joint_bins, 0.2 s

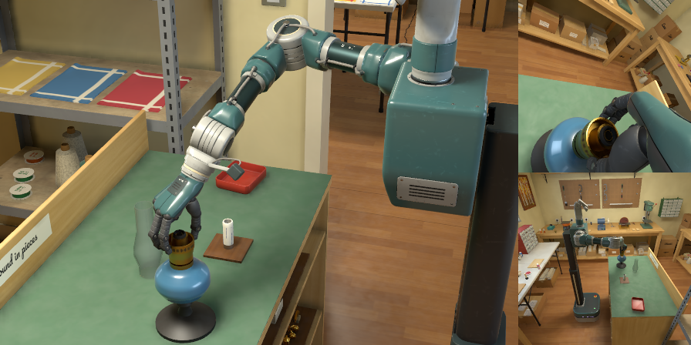R joints 93 24 -111 101 67 -38 35, 514 95 217, 0 -1 -100, 57 82 -1, 52, tips 15 13 124, 23 80 125, 6 80 125, -9 41 57, -22 41 52. Torso joints 875. Base. Camera -16 1262 1084, 26 -83 -49, -96 -29 -1

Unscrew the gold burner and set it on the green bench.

128 128 128 113 193 138 30 98 127 128 128 128 128 128 128 128 128 127 129 127 128 129 127 128 128 128 128
